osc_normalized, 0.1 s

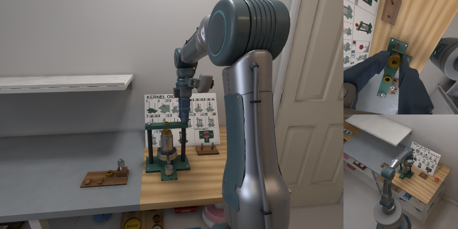R 519 53 232, 0 -1 -100, -100 -8 0, 28. Base. Camera -180 167 515, 93 -8 -35, -9 -100 -1

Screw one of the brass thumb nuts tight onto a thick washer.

[0.007, 0.018, -0.001, 0.001, -0.003, -0.360, 0.59, 0.000, 0.000, 0.000]
